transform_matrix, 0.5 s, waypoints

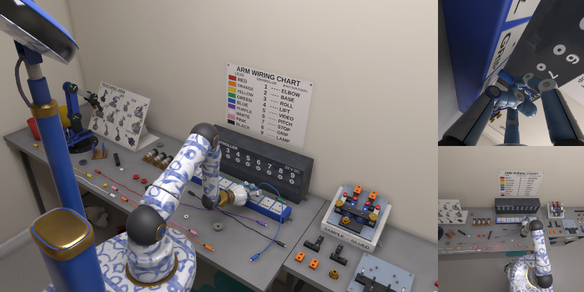R 656 -1 867, 92 -26 -29, 29 -6 96, 20, tips 0 28 102, 8 10 145, -9 10 145. Base. Camera -380 -597 1841, 67 52 -53, 62 -79 1
matrix: 0.269 0.286 0.919 0.656 0.963 -0.060 -0.263 -0.001 -0.020 0.956 -0.292 0.867; gripper: 0.020; thumb: 0.000 0.028 0.102; index: 0.008 0.010 0.145; middle: -0.009 0.010 0.145
base: 0.000 0.000 0.000

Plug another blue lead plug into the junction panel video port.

matrix: 0.268 0.298 0.916 0.656 0.963 -0.062 -0.262 -0.001 -0.021 0.953 -0.303 0.870; gripper: 0.002; index: -0.005 0.001 0.137; middle: 0.004 0.000 0.137
